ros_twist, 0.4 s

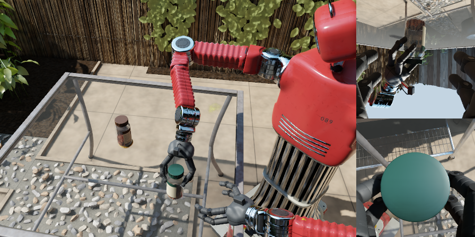R 572 -185 798, 47 34 -82, 59 -81 0, 50, tips 19 -32 146, 18 33 146, -18 33 146, -18 -34 146. L 554 -16 857, 13 -89 -45, 99 14 0, 103, tips 19 60 146, 18 -60 146, -18 -60 146, -18 60 146. Camera 978 339 1674, -46 -59 -66, -79 61 1

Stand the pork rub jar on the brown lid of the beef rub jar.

right_twist: {linear: {x: 0.004, y: -0.133, z: 0.151}, angular: {x: -0.01, y: 0.02, z: -0.36}}
right_gripper: {position: 0.035}
right_thumb: {thumb_x: 0.000, thumb_y: 0.000, thumb_z: 0.000}
right_index: {index_x: 0.000, index_y: 0.000, index_z: 0.000}
right_middle: {middle_x: 0.000, middle_y: 0.000, middle_z: 0.000}
right_ring: {ring_x: 0.000, ring_y: 0.000, ring_z: 0.000}
left_twist: {linear: {x: 0.000, y: 0.000, z: 0.000}, angular: {x: 0.00, y: 0.00, z: 0.00}}
left_gripper: {position: 0.104}
left_thumb: {thumb_x: 0.000, thumb_y: 0.000, thumb_z: 0.000}
left_index: {index_x: 0.000, index_y: 0.000, index_z: 0.000}
left_middle: {middle_x: 0.000, middle_y: 0.000, middle_z: 0.000}
left_ring: {ring_x: 0.000, ring_y: 0.000, ring_z: 0.000}
